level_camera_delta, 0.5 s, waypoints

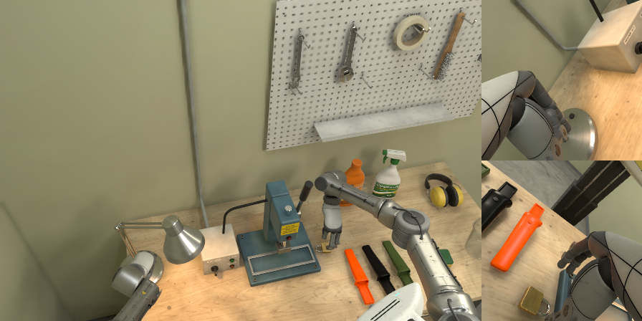R 350 1467 976, -11 99 -1, 4 0 -100, 71, tips 12 8 134, 26 94 135, 7 95 135, -11 44 71. L -309 1420 791, -10 98 14, -22 11 -97, 0, tips 22 -48 87, 19 -50 134, 7 -47 80, -11 -43 71. Camera 1560, 1 73 68, 100 -1 0

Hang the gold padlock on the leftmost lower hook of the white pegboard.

R500533505500493502500t500500500m500501500r499499500 L501500500500500501500t500499501i499498501m500500500r500500500
